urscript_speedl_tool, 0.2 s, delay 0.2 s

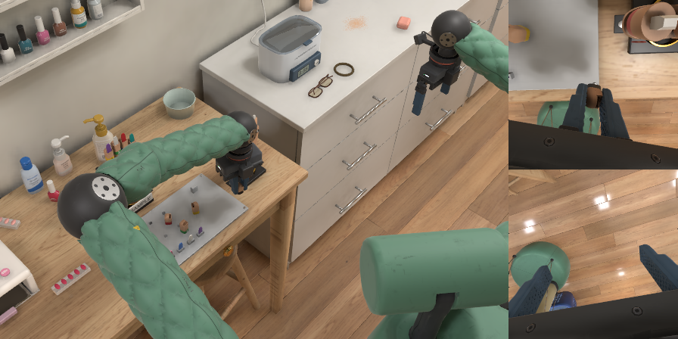R 457 1045 1207, 0 100 0, 73 0 68, 110. L -28 1240 1077, 0 100 0, 85 0 53, 17. Base. Camera 1313, 1 74 68, 100 -1 0

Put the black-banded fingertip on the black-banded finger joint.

speedl(in_tool([0.001, -0.002, -0.001, 0.00, 0.00, 0.00]), a=5) # right
rq_move(0) # right
speedl(in_tool([0.079, 0.116, -0.178, -0.03, 0.00, 1.17]), a=5) # left
rq_move(255) # left
set_base([0.000, 0.000, 0.00])
